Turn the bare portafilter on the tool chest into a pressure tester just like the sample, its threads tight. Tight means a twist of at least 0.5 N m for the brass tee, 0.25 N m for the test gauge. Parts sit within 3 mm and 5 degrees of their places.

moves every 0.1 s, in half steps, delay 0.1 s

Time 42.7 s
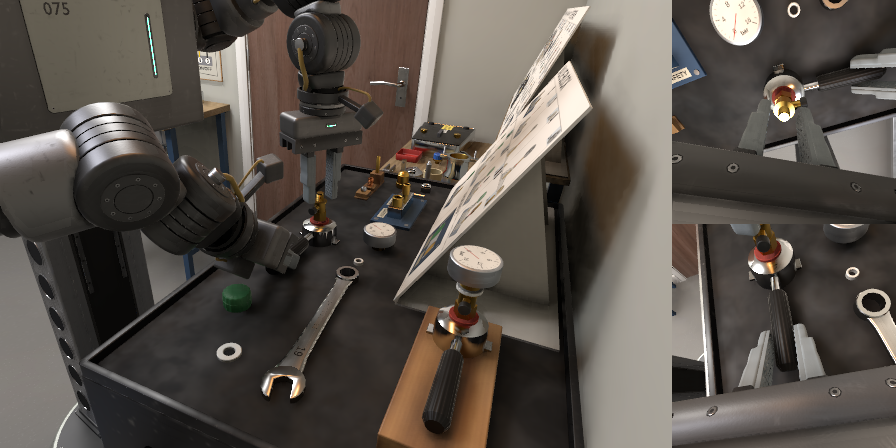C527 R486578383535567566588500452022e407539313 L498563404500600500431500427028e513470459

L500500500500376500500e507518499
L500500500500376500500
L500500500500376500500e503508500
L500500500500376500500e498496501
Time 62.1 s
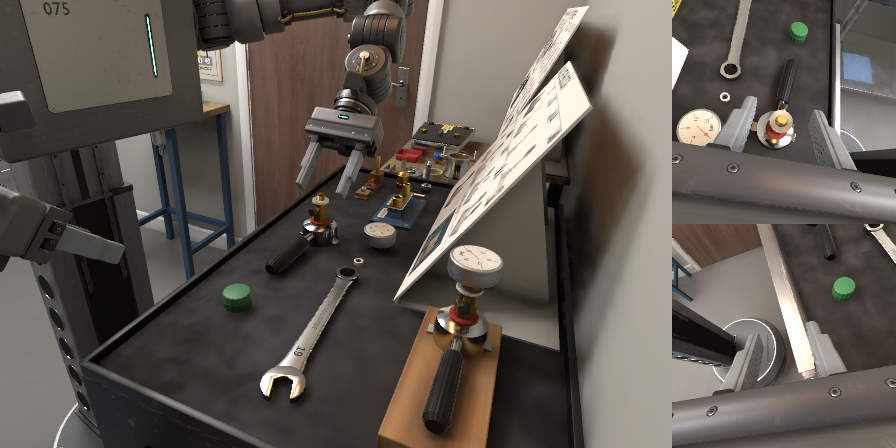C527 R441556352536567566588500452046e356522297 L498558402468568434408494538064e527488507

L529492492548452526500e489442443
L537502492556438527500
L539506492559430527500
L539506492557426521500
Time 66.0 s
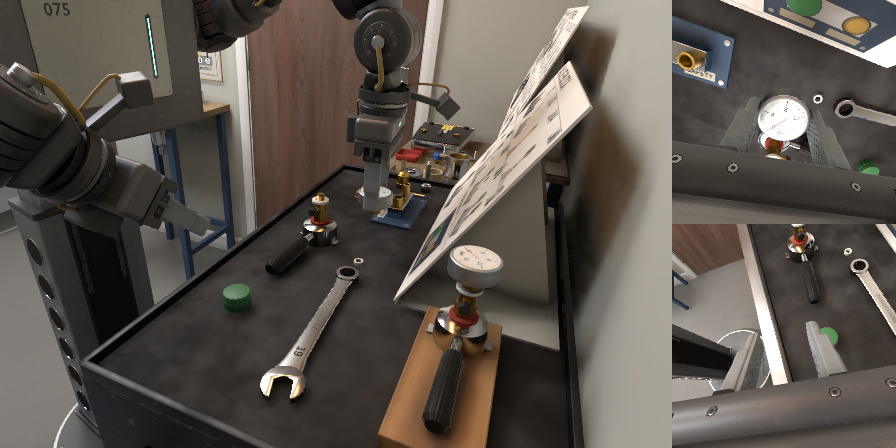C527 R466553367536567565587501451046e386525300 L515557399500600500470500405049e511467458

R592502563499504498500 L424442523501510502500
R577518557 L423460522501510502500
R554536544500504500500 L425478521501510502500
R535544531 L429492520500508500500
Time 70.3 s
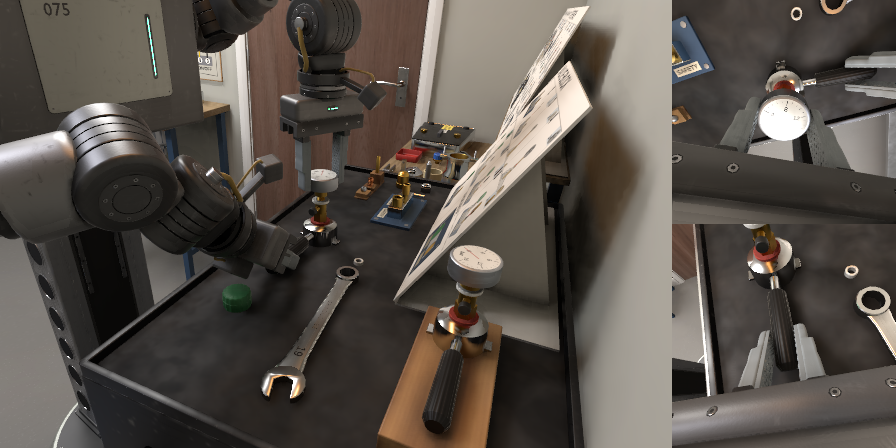C527 R486578383536567565587501451022e406539313 L498557404501600500409501458049e509461460

L500500500501620502500
L500500500501618502500
L500500500500618500500
L500500500500618500500
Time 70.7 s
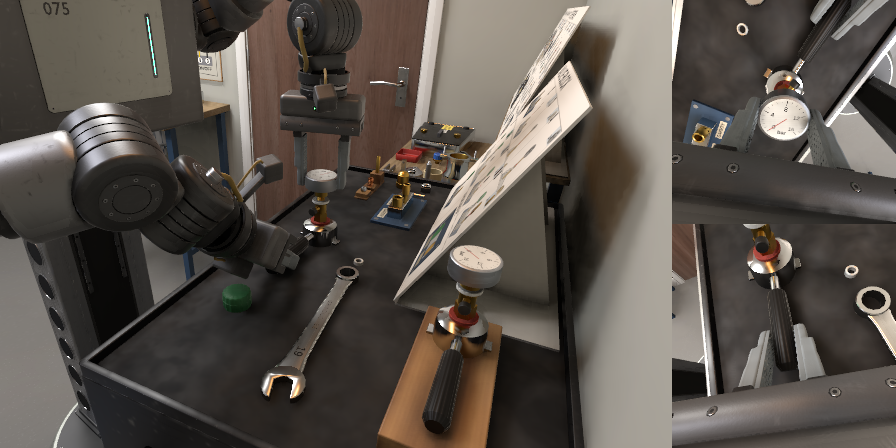C527 R486578383536567565587501451022e406539313 L498557404500600500406500535049e506458459

L500500500500620500500e482482494
L500500500500618500500
L500500500500618500500
L500500500502620499500e495496496
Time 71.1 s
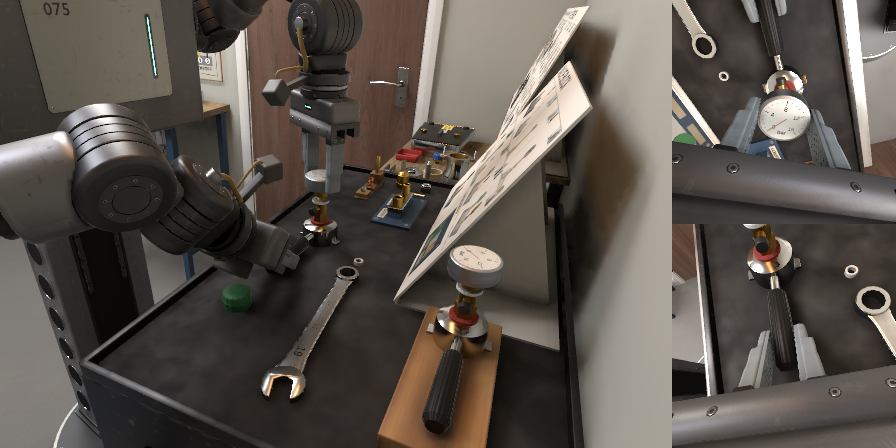C527 R486578383536567565587501450022e406539313 L498557404500600499460501592049e503454459

L500500500502618499500
L500502500502612499515
L500502500502574499511
L498500501502532499500
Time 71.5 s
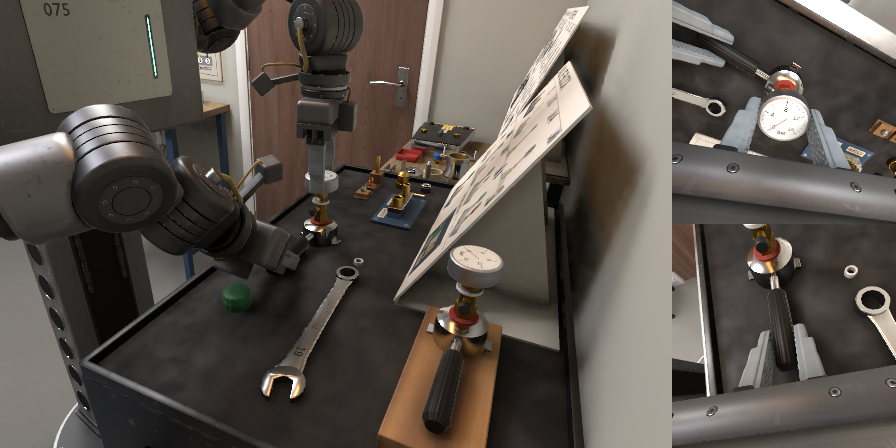C527 R486578383537567565587501450022e406540313 L498557404500600499535501594049e502453458

hold
L501500502500492500500
L500500500500454500500
L500500500500410500500
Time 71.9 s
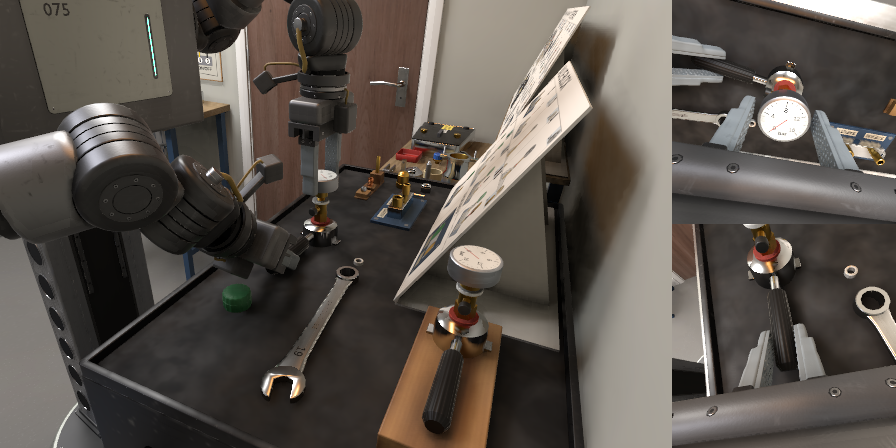C527 R486578383536567565587500451022e406539313 L498558404500600500538500593060e503454458

L500500500500382500500
L500500500500376500500
L498500501500376500500e512516503
L498500501500374500500
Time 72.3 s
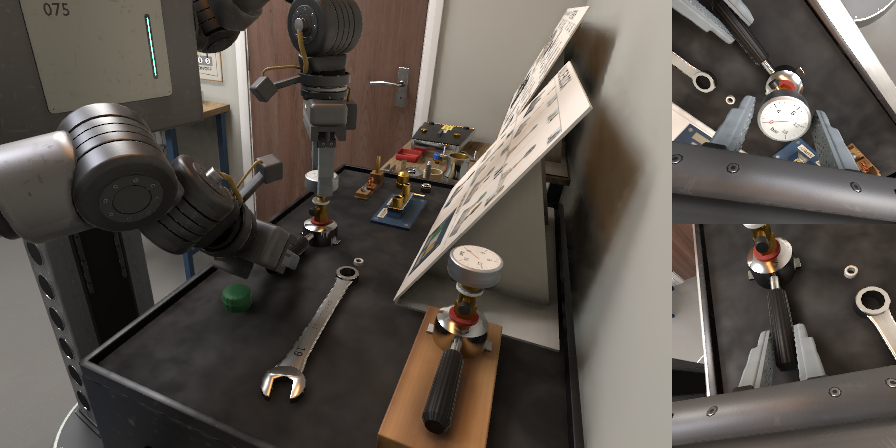C527 R486578383536567565587501451022e406539313 L498557403500600500463500593060e506458459

L500498503500376500500
L500498500500374500500
L500500500500376500500e512516503
L500500500500376500500
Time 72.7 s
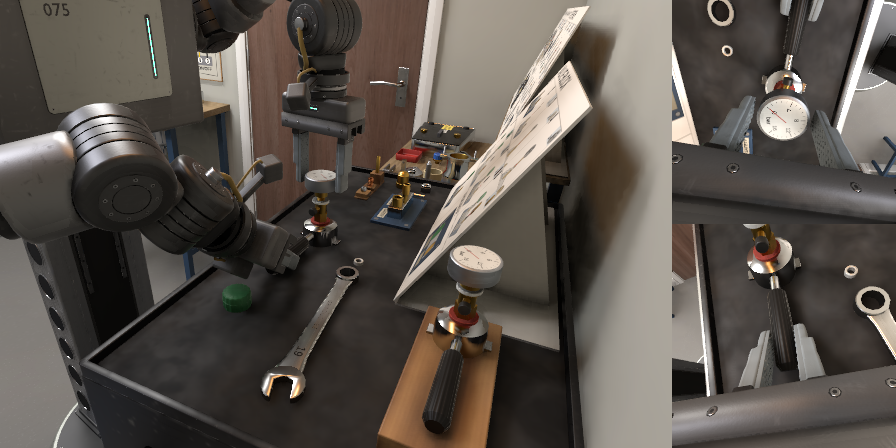C527 R486578383536567565587500450022e406539313 L498557404500600500406500534060e509461459

L500500500500376500500
L500500500498374501500
L500500500500374500500
L498500501500376500500e508516501
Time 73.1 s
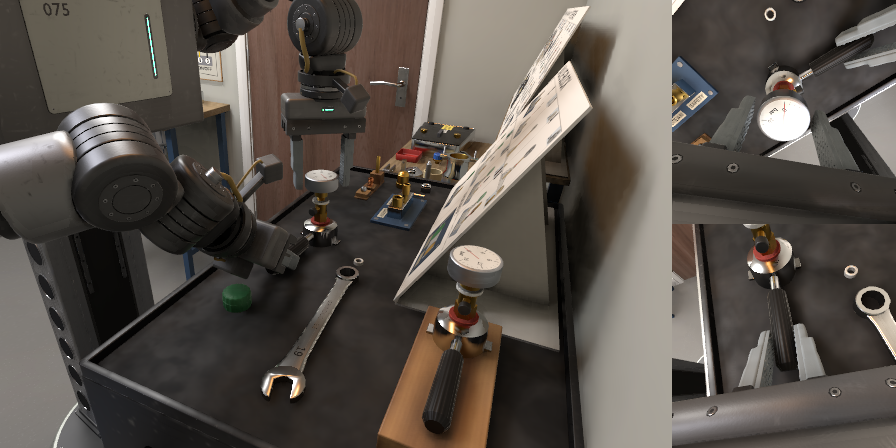C527 R486578383536567565587500450022e406539313 L498557404500600500412500452060e511466460

L498500501500376500500
L498500501500376500500
L500500500500374500500e502502499
L500500500500376500500e496492498
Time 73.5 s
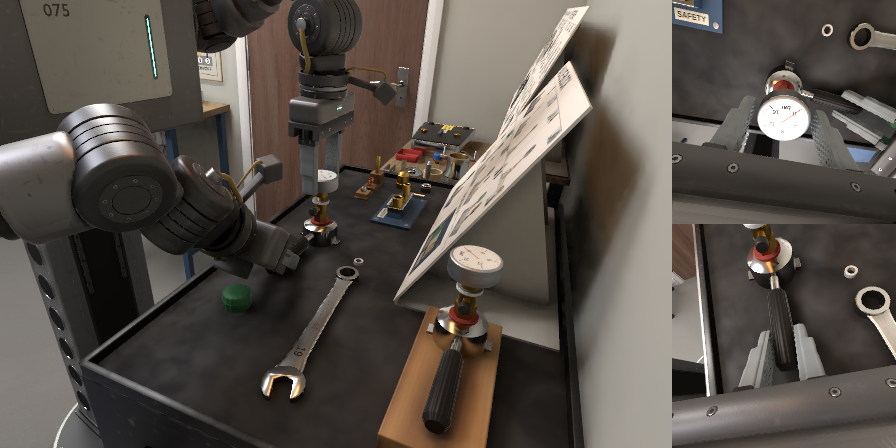C527 R486578383537567565587500450022e406539313 L498557404500600500477500403060e513468460

L498500501500376500500
L498500501500376500500e501502502
L500498500500376500500e497496500
L500500500500376500500
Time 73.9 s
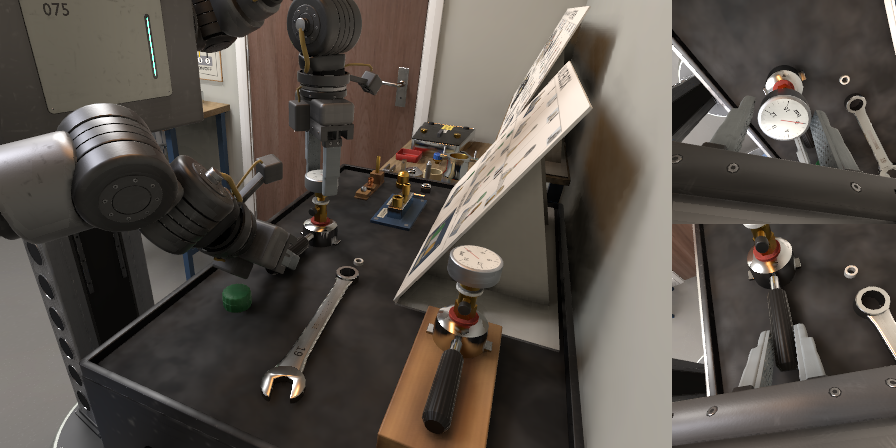C527 R486578383536567565587501450022e406540313 L498558404500600500557500418060e512468460

L500498500500374500500e503502500
L500500500498374501500e498496501
L500500500498374501500
L498500501500376500500
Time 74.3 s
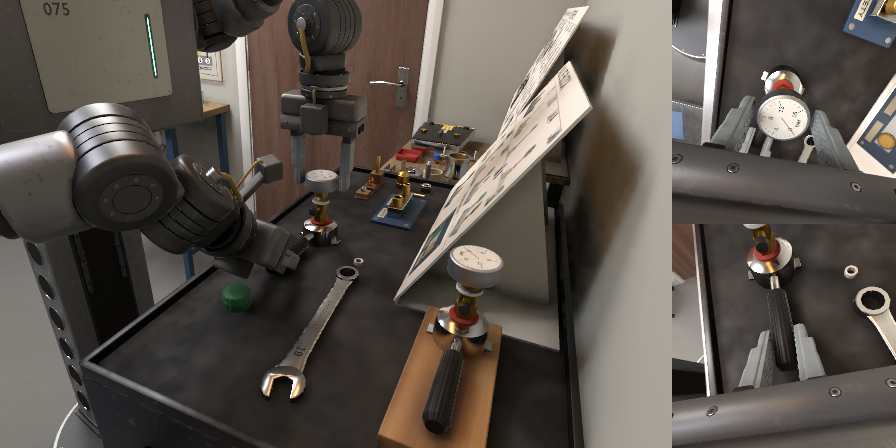C527 R486578383536567565587501451022e406540313 L498558404500600500599500489060e513468460

L500498500500376500500e507514499
L500500500500384500482e499496498
L498500501498422501500
Le496490501
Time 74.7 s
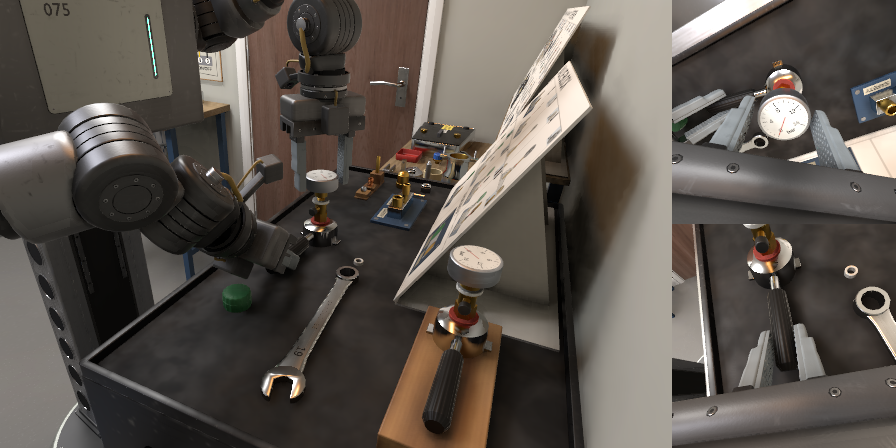C527 R487578383536567565587501451022e406539313 L498557403500600500577500563056e513469460

L498500501
L500500500501500502500
L500500500501500502492
hold
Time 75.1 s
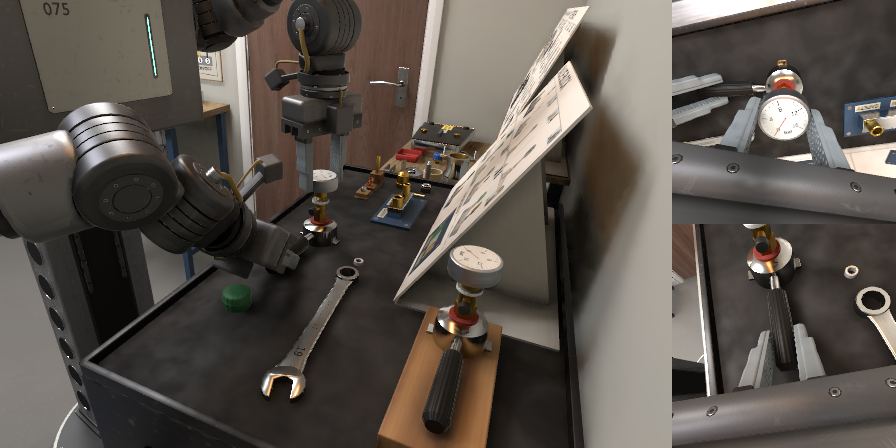C527 R486578383536567565587501451022e406539313 L498557404500600500572500569048e513468460

hold
L498500501500546500500
L498500501500594500500
L498500501500622500500e489480499
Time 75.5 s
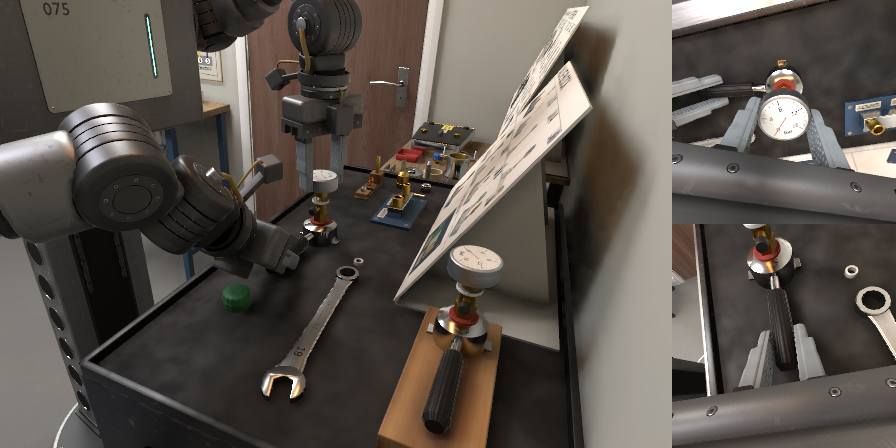C527 R486578383536567565587501451022e406539313 L498557404500600500584500555048e512467460

L500500500500626500500
L500500500502624499500
L500500500502624499500e486480495
L501500502502624499500
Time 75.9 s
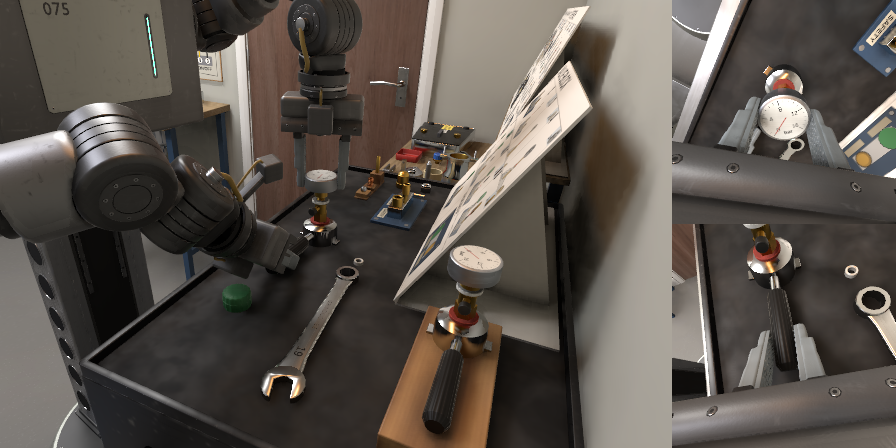C527 R486578383536567565587501451022e406539313 L498557404500600500597500474048e510464460

L501500502502624499500e484478495
L501500502502624499500
L501500502502624499500e482478494
L500500500502624499500
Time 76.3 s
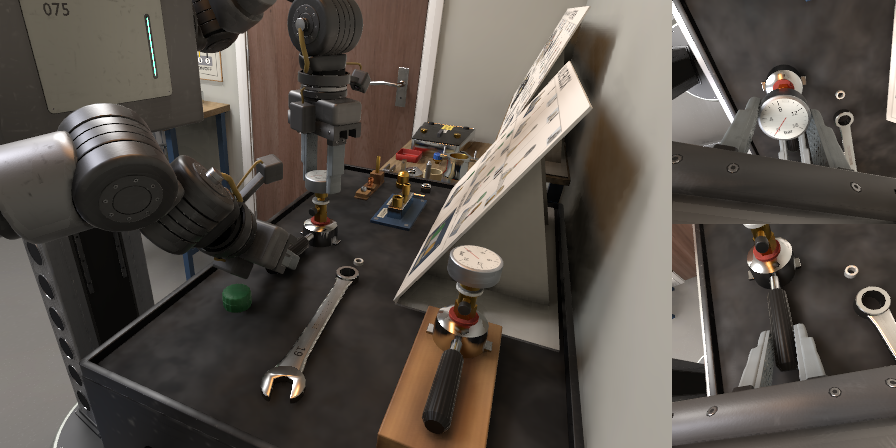C527 R486578383536567565587501450022e406540313 L498558404500600500545500411048e508460459

L500500500502626499500e481476492
L500500500502624499500
L500500500499624498500
L500500500499626498500
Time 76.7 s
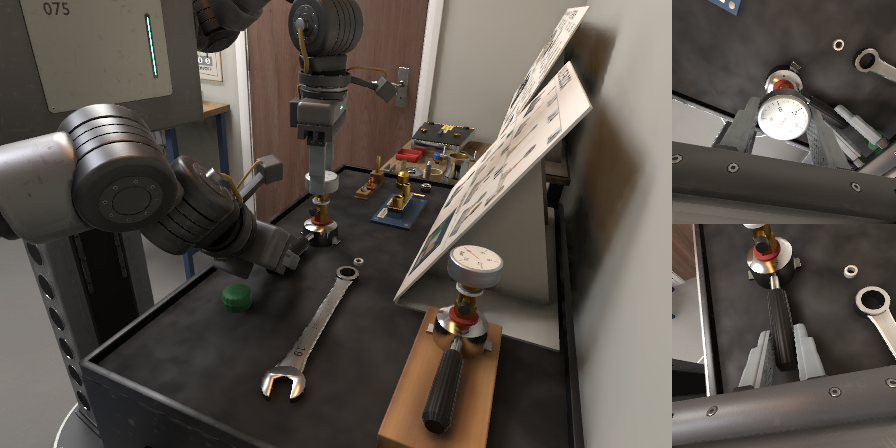C527 R487578383537567565587501450022e406539313 L498558404499600500464500407048e505456458

L500500500500626497500e492492496
L500502500500626497500
L500502500500626497500e499502498
L500500500499626498500
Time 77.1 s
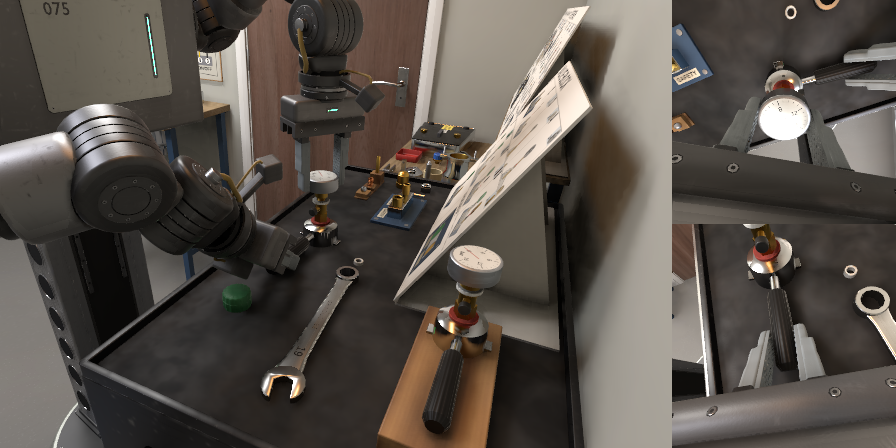C527 R487578383537567565587500450022e406540313 L498558404500600500406500466048e503455458

L500500500500624500500
L500500500500624500500e500502497
L499500498499624498500
L499500498499624498500e506506501
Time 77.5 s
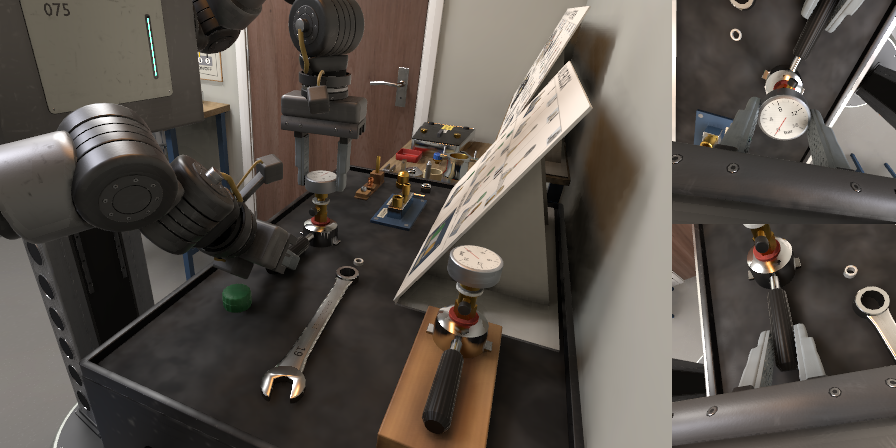C527 R486578383537567565587500450022e406540313 L498558404500600500412499547048e503455458

L500500500499624498500
L500500500500626500500
L500500500500624500500e501502502
L497502500500624500500
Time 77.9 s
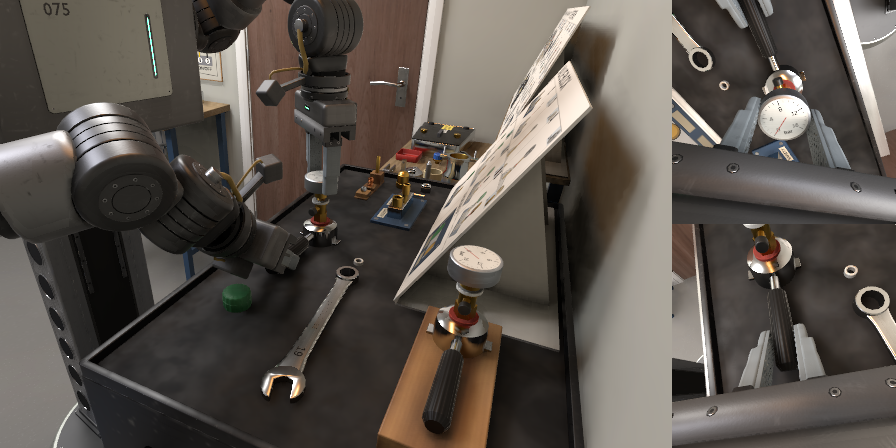C527 R486578383536567565587500451022e406539313 L498558404500600500477500597048e503454458

L498502501500616500514
L498500501498580501512
hold
hold
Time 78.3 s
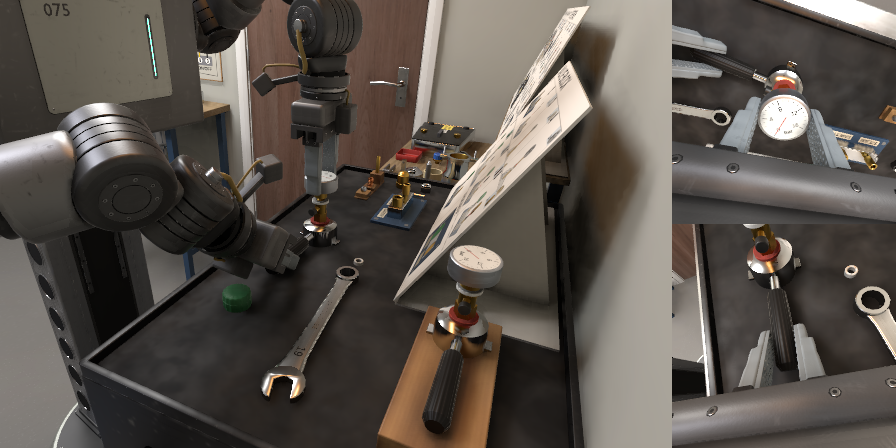C527 R486578383536567565587500451022e406539313 L498558404500600500541500591055e502454458

L503500500500492500500
L500500500500454500500
L500500500500410500500
L500500500500382500500
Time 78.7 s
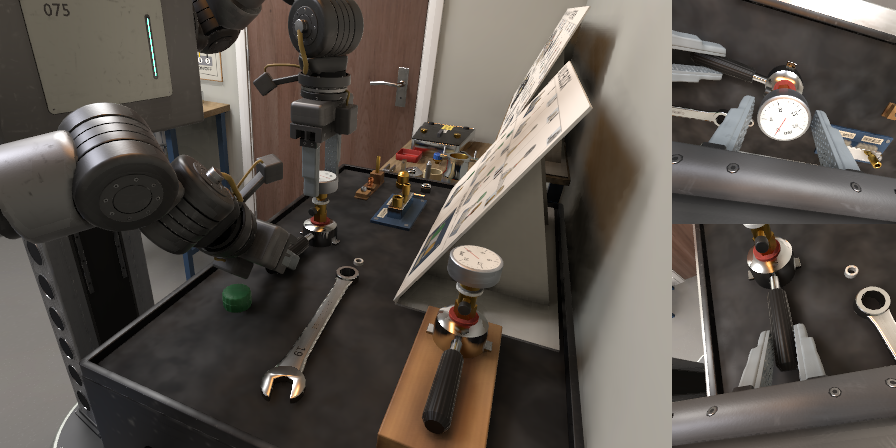C527 R486578383536567565587501451022e406539313 L498558404500600500524500597060e503455458

L501500502500374500500
L500500500500376500500e514516505
L498500501500374500500
L498498501500376500500
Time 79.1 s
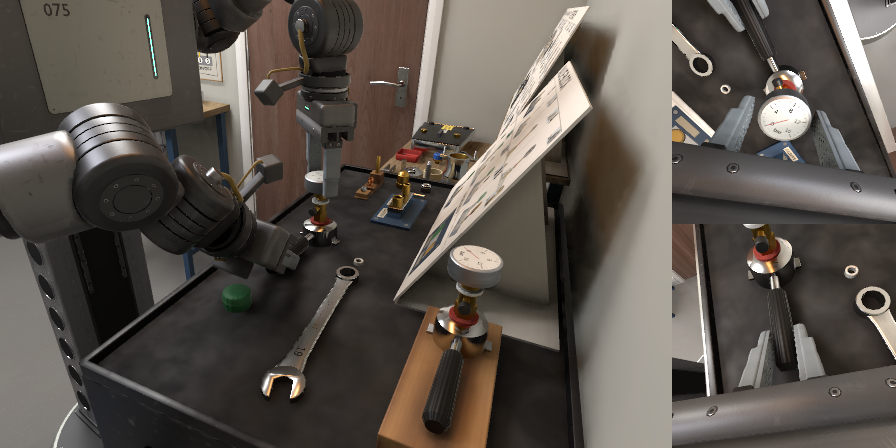C527 R486578383536567565587501451022e406539313 L498558404500600500444500583060e506459459

L500498500500376500500
L500500500500376500500
L500500500500374500500e511516501
L498500501500376500500
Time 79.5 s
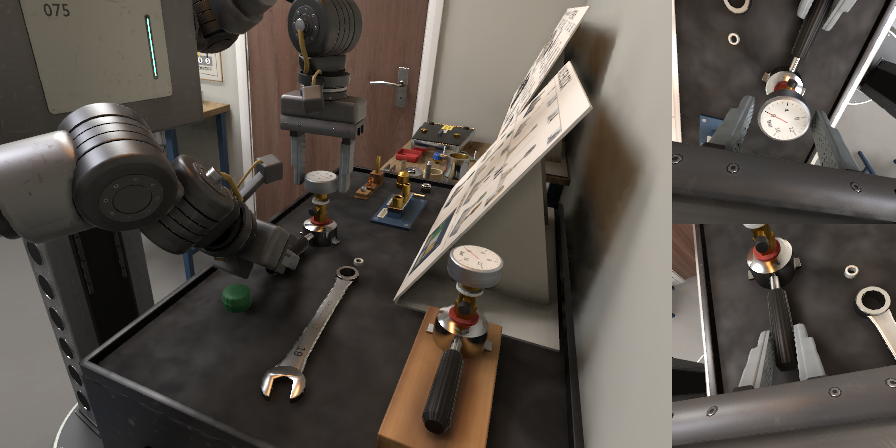C527 R486578383536567565587501451022e406539313 L498558404500600500401500513060e510463460

L500500500500376500500
L500500500500376500500
L500500500500376500500e511518501
L500500500500376500500
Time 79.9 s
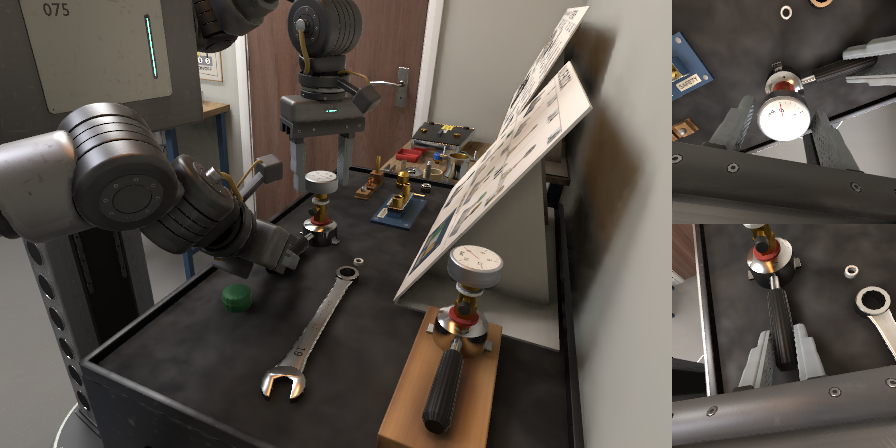C527 R486578383536567565587501451022e406539313 L498558404500600500424500435060e512467460

L498500501500376500500
L498500501500376500500e501502502
L500500500500376500500e497494500
L500500500500376500500
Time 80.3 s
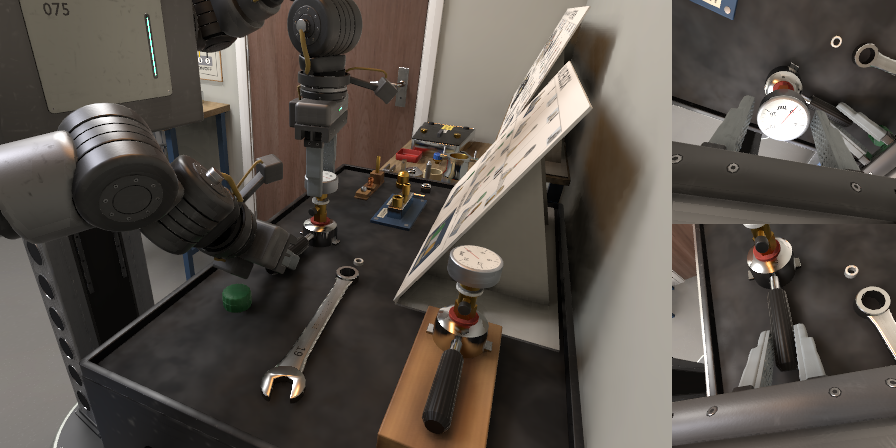C527 R486578383536567565587501451022e406539313 L498558404500600500498500400060e513468460

L500500500500374500500e500500500
L500500500500374500500e498496501
L498500501500376500500
L498498501500376500500e501502502
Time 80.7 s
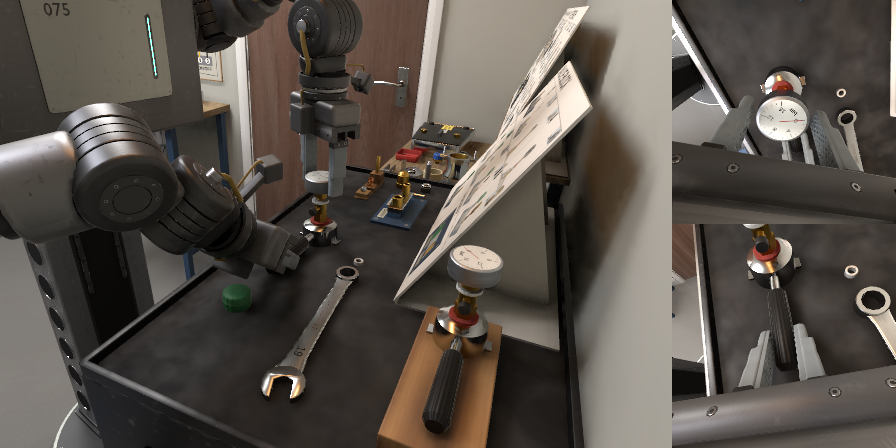C527 R486578383536567565587501451022e406539313 L498558404500600500574500432060e513468460

L500500500498376501500e498494501
L500500500498376501500
L498500501500376500500
L498500501500376500500e507516499
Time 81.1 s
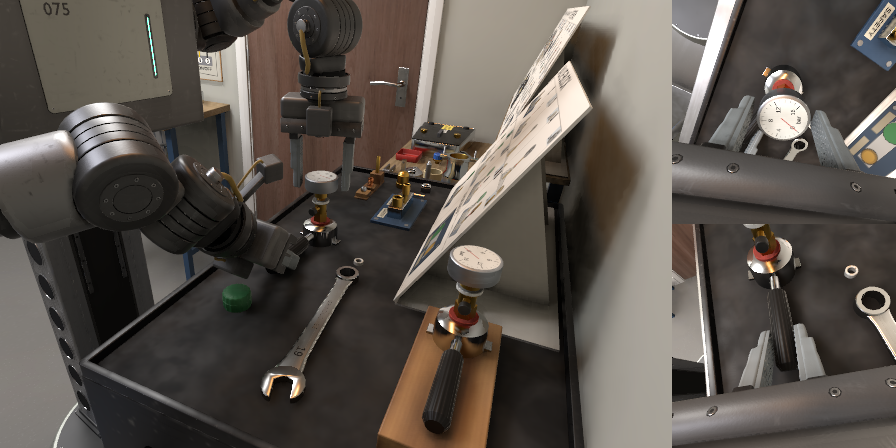C527 R486578383536567565587500451022e406539313 L498558404500600500600500510060e514469460

L500500500500382500481e497496500
L500500500498422501500
L498498501500466500500
Le498494501
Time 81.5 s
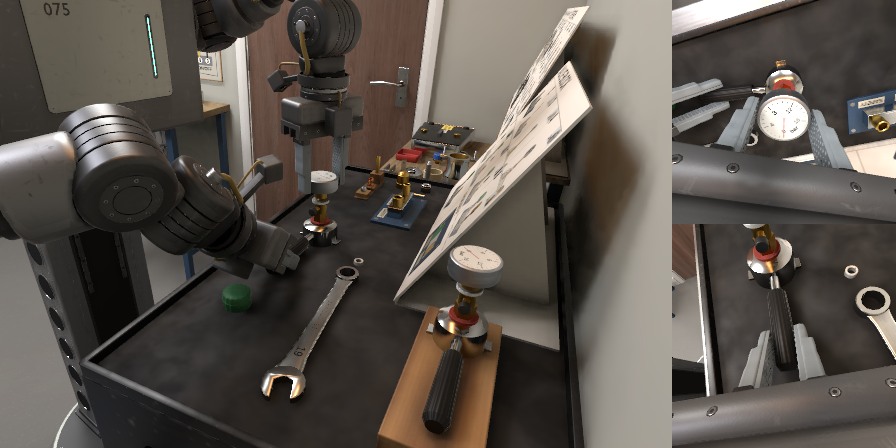C527 R486578383536567565587500451022e406539313 L498558404500600500573500568049e513469460

hold
L500498500500500500492
hold
hold
hold
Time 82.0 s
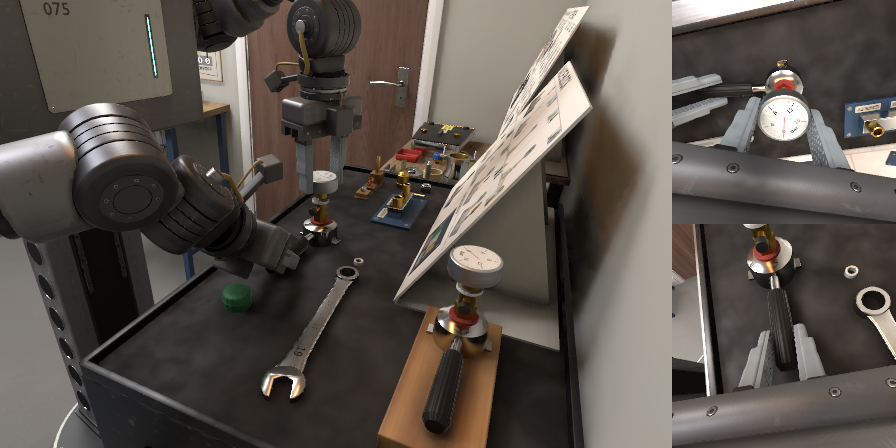C527 R486578383536567565587500451022e406539313 L498558404501600500572500569049e513469460

hold
L498496501
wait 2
L498496501500548500500
L498498501500594500500e491484502
L498498501500622500500
L498498501500624500500
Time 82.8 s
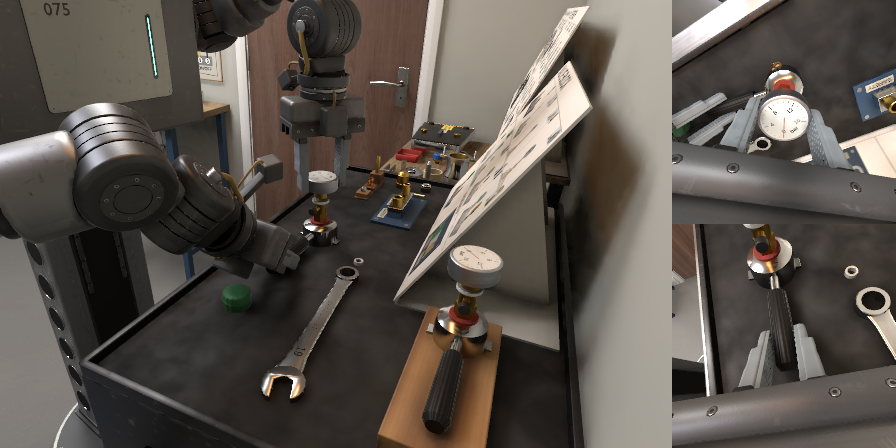C527 R486578383536567565587500451022e406539313 L498558404500600499596500527049e512467460

L498498501500626500500e488478497
L500498500502624499500
L501498502502624499500
L498498501502624499500e484478495
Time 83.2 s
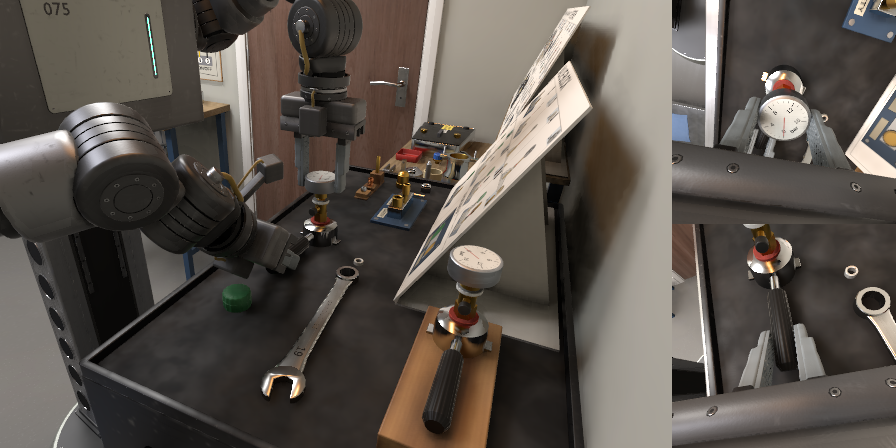C527 R486578383536567565587501451022e406539313 L498558404500600500584500446049e510463460

L501498502502626499500
L501498502502624499500
L501498502502626499500e484478495
L500498500500624497500
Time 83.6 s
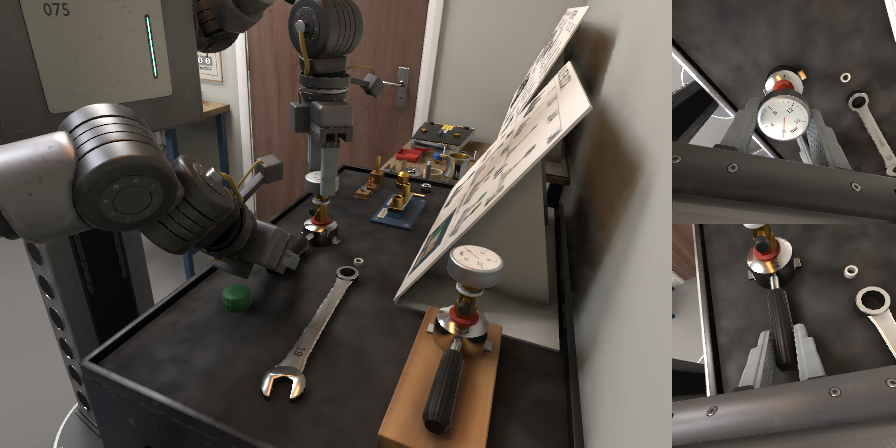C527 R487578383537567565587501450022e406539313 L498558404499600500515500401049e507459459

L498498501500624497500
L498498501502624499500e479476493
L500498500500626500500
L500498500500624500500e493492498
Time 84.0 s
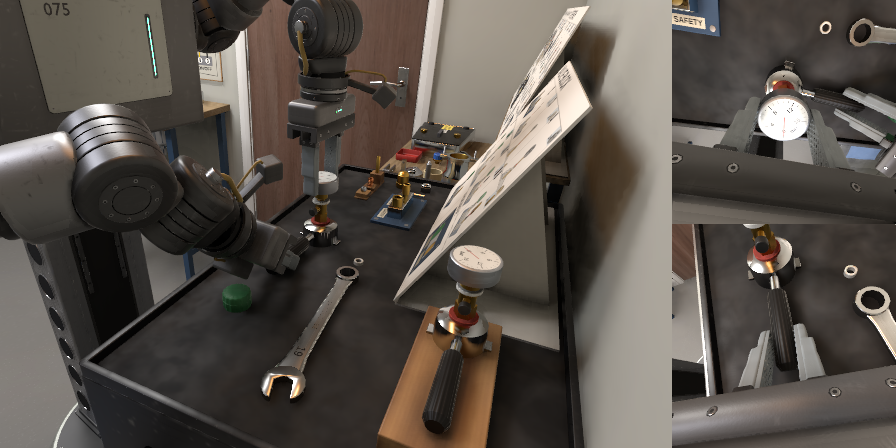C527 R487578383537567565587501450022e406539313 L498558404499600500436500423049e504455458

L500498500499624498500
L500498500499624498500e500500500
L500498500499626498500e497498500
L498498501499626498500
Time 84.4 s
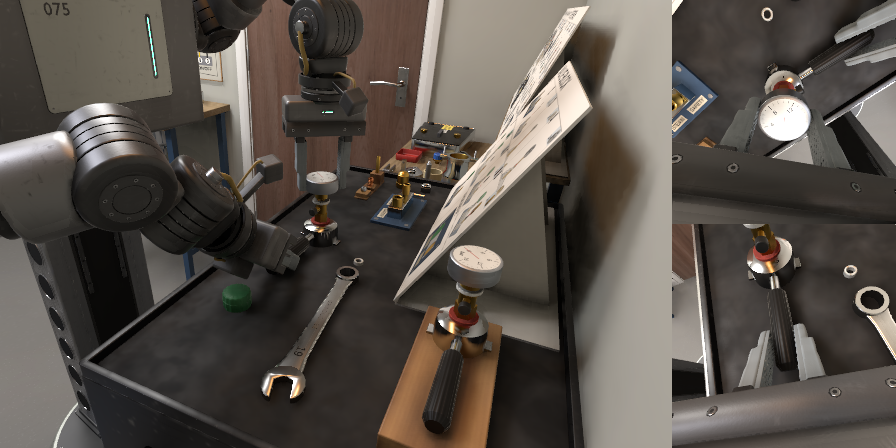C527 R487578383537567565587500450022e406539313 L498558404500600500400500497049e503455458

L498498501499624498500e500500500
L498498501499624498500
L500498500500624500500e506506501
L500498500500624500500
